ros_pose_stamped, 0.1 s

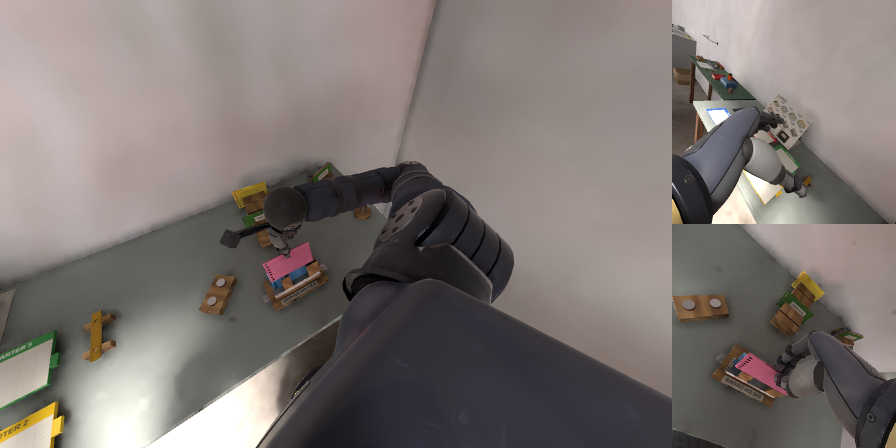R 364 -245 996, -19 9 -98, 89 -41 -21, 0, tips 15 38 124, 24 52 125, 6 52 125, -10 43 56, -22 41 51. L 360 400 1288, 66 -62 -43, -73 -66 -17, 96, tips 15 12 123, 21 -106 124, 4 -106 125, -13 -107 122, -28 -104 102. Base. Head -57 52. Camera 91 -63 1491, 34 -52 -78, -84 -54 0
right_pose: {position: {x: 0.3641, y: -0.2449, z: 0.9963}, orientation: {x: -0.839, y: -0.535, z: 0.058, w: 0.088}}
right_gripper: {position: 0.0000}
right_thumb: {thumb_x: 0.0150, thumb_y: 0.0380, thumb_z: 0.1238}
right_index: {index_x: 0.0238, index_y: 0.0523, index_z: 0.1250}
right_middle: {middle_x: 0.0064, middle_y: 0.0524, middle_z: 0.1250}
right_ring: {ring_x: -0.0101, ring_y: 0.0428, ring_z: 0.0560}
right_little: {little_x: -0.0217, little_y: 0.0414, little_z: 0.0507}
left_pose: {position: {x: 0.3598, y: 0.3997, z: 1.2884}, orientation: {x: 0.752, y: -0.386, z: 0.514, w: 0.149}}
left_gripper: {position: 0.0960}
left_thumb: {thumb_x: 0.0150, thumb_y: 0.0120, thumb_z: 0.1231}
left_index: {index_x: 0.0211, index_y: -0.1056, index_z: 0.1242}
left_middle: {middle_x: 0.0040, middle_y: -0.1062, middle_z: 0.1253}
left_ring: {ring_x: -0.0126, ring_y: -0.1069, ring_z: 0.1215}
left_little: {little_x: -0.0282, little_y: -0.1044, little_z: 0.1022}
base: {forward: 0.0000, left: 0.0000, turn_left: 0.000}
head: {pan: -0.998, tilt: 0.902}

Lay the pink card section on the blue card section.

right_pose: {position: {x: 0.3668, y: -0.2457, z: 0.9937}, orientation: {x: -0.838, y: -0.537, z: 0.056, w: 0.086}}
right_thumb: {thumb_x: 0.0159, thumb_y: 0.0474, thumb_z: 0.1208}
right_index: {index_x: 0.0231, index_y: 0.0484, index_z: 0.1238}
right_middle: {middle_x: 0.0059, middle_y: 0.0476, middle_z: 0.1227}
right_ring: {ring_x: -0.0102, ring_y: 0.0430, ring_z: 0.0559}
right_little: {little_x: -0.0214, little_y: 0.0414, little_z: 0.0506}
left_pose: {position: {x: 0.3599, y: 0.3997, z: 1.2884}, orientation: {x: 0.752, y: -0.386, z: 0.514, w: 0.149}}
head: {pan: -0.996, tilt: 0.901}
